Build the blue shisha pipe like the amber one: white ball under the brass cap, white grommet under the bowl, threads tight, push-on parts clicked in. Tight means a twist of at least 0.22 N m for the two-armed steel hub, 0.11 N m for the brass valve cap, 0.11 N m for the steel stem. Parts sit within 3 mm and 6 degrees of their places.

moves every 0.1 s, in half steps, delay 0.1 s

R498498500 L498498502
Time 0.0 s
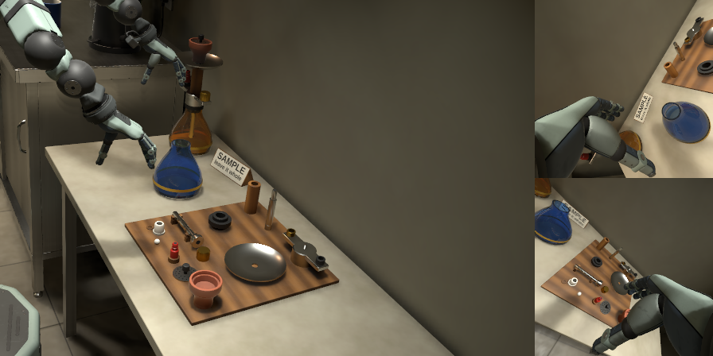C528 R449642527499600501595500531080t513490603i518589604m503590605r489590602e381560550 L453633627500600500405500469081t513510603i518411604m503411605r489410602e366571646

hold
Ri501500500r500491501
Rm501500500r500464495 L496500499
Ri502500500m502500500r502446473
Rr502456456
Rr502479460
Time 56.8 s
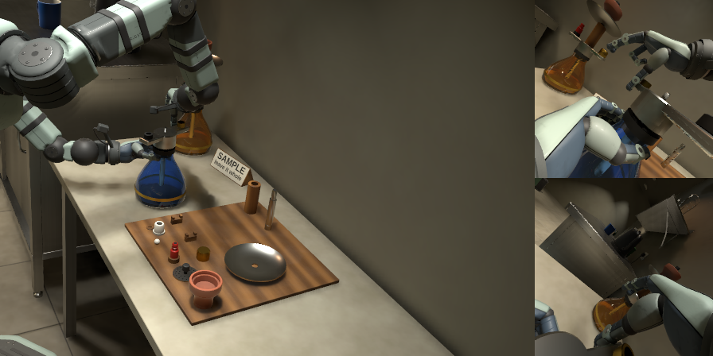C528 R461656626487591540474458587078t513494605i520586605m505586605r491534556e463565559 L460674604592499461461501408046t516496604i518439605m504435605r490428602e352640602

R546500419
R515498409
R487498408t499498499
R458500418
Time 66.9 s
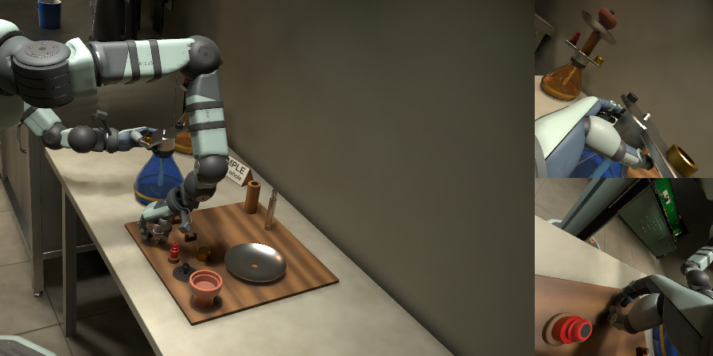C528 R465699544504598517402500522019t513525605i520556605m505557605r492534555e478589549 L459665604592500461461500408075t513505605i518417606m504417605r490416602e349633609

Ri500495500m500495500
Rt500503500i500495500m500495500
R498500500t500505500i500495500m500495500
Rt500505500i500495500m500495500
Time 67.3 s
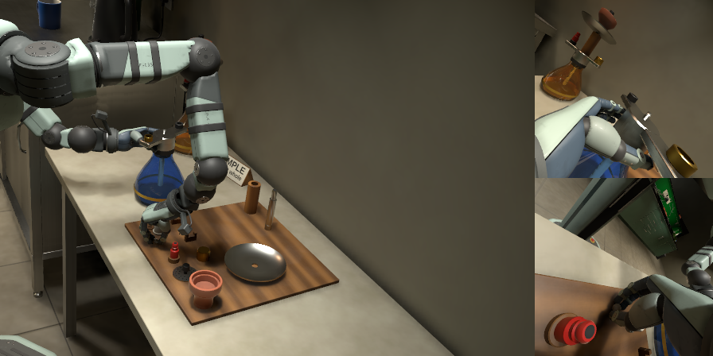C528 R465699544504598517402500522010t513529605i520551606m505551605r492534555e479591549 L459665604592500461461500408075t513505605i518417606m504417605r490416602e349633609

Rt500501500i500497500m500499500
Rt500505498i499497499m500498499
Rt501510496i499496498m500496498r500500498
Rt501513495i499495497m500495497
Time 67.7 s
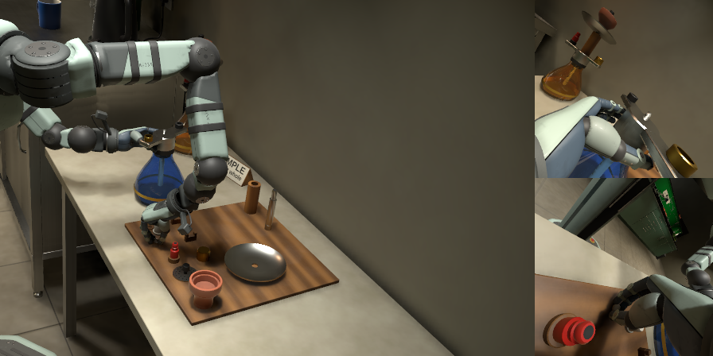C528 R465699544504598517402500522008t512529605i520549606m505550606r492534555e479590549 L459665604592500461461500408075t513505605i518417606m504417605r490416602e349633609

R498496500r500500497
R498490500i499493498m500494497
R496474501500502500500t501509497i499494499r500500498
R495450505t501507498i499495499m500495498r500500498
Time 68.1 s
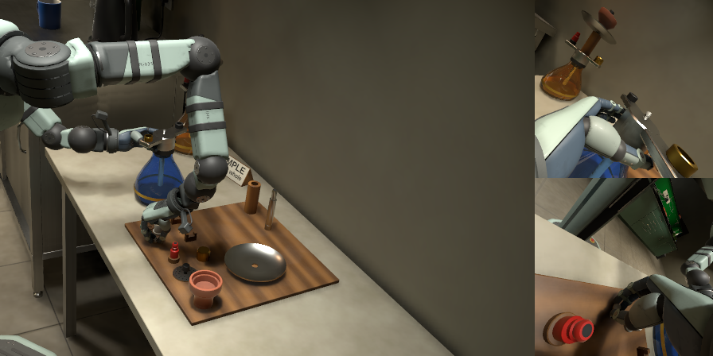C528 R465698544504598517402500522006t513531604i520550605m505549605r492534552e478590549 L459665604592500461461500408075t513505605i518417606m504417605r490416602e349633609

R492426517500504500500t501508498r500500498
R486408529500506500500r500500498
R480400544500508500500r500500498
R477398558500510500500
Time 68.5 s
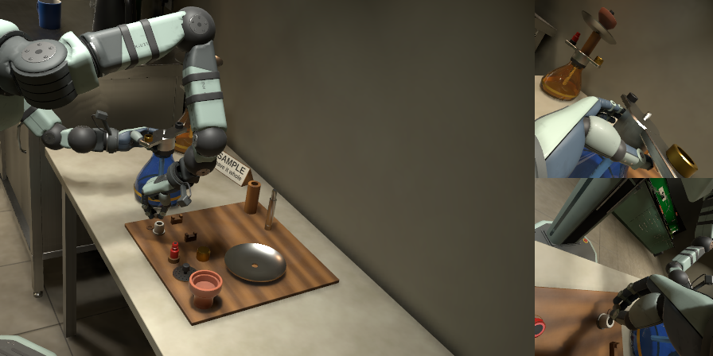C528 R464681549505598517403500526006t513530605i520549606m505549605r492534550e474576552 L459665604592500461461500408075t513505605i518417606m504417605r490416602e349633609

R473402569500510500500
R470410575500510500500r500501499
R469416585500510500500
R468426591502510502500e432446512
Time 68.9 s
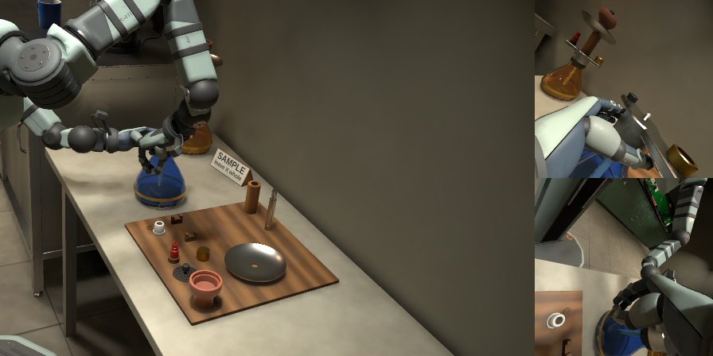C528 R458661564506599516406501533006t513530605i520549606m505549605r492534549e460555555 L459665604592500461461500408075t513505605i518417606m504417605r490416602e349633609

R466440591502508502500
R467456589502506500500r500501499
R473476573500506500500
R479496554
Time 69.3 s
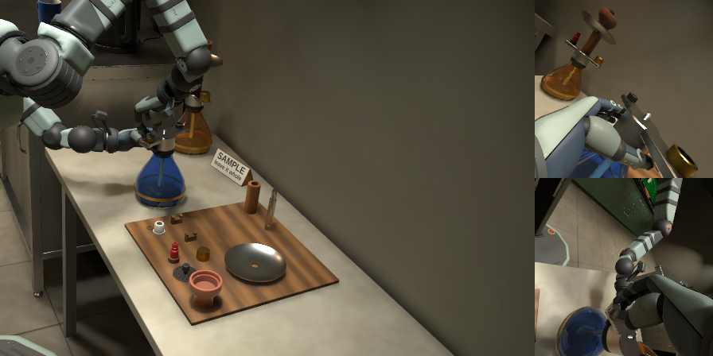C528 R451650583507599516407500538006t513530605i520549606m505549605r492535548e446546557 L459665604592500461461500408075t513505605i518417606m504417605r490416602e349633609

R486508532
R492512513
R498508502
hold
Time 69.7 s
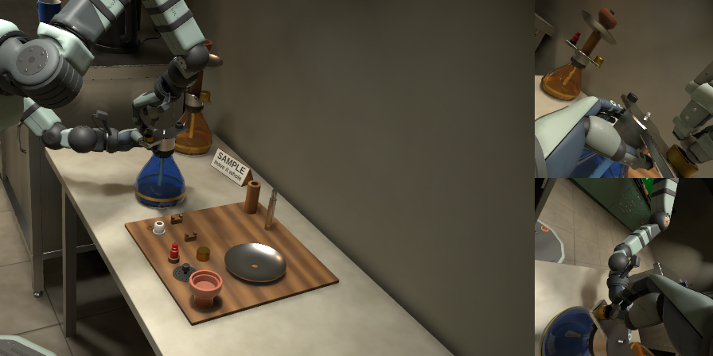C528 R449651590506599516408500539006t513530605i520549606m505549605r492536547e444547560 L459665604592500461461500408075t513505605i518417606m504417605r490416602e349633609

hold
R496500498
hold
R498500498
R502500498
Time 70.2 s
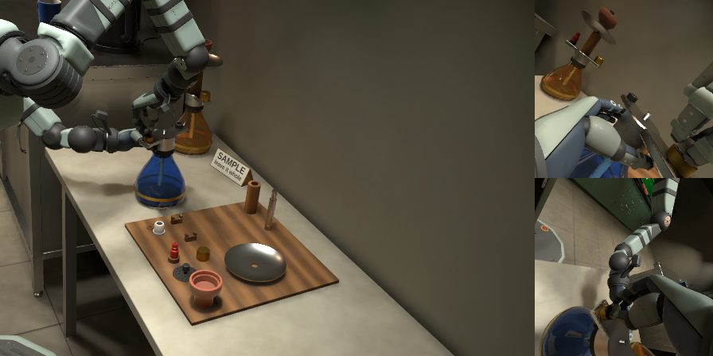C528 R449652589506599516408500539006t513530605i520549606m505549605r492536547e444548560 L459665604592500461461500408075t513505605i518417606m504417605r490416602e349633609

R502500498
R500500498
R498502498m500496499
R498504498
